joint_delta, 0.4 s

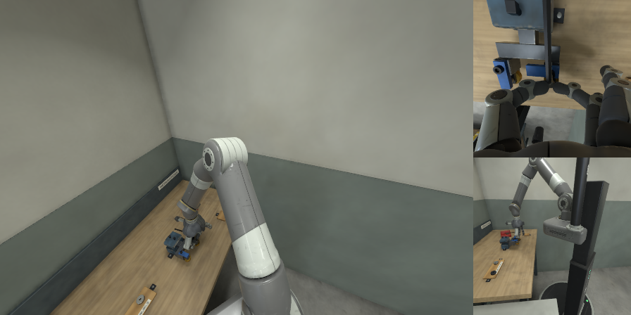R joints 8 42 21 116 -33 33 71, 522 90 90, -3 4 -100, 65 -76 -5, 6, tips 0 -18 159, 30 97 176, 0 11 160, -30 100 174. Torso joints 899. Base. Camera 18 115 937, 73 -39 -56, -47 -88 0

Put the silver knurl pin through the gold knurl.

R500500500500500500500517t500490500i500513492m500513500r500512493 B500500500
